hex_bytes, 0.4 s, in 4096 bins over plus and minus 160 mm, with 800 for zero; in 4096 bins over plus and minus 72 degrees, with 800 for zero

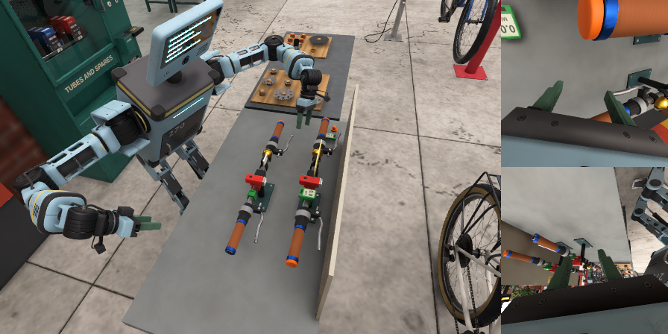R -357 758 508, 59 69 42, -75 27 60, 49. L 188 842 1067, -14 92 -36, -56 -37 -74, 78. Base. Camera 987, -5 72 69, 100 6 0

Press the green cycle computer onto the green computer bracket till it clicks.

8008008008008008008E18B24AA8117C981545B4B1800800800
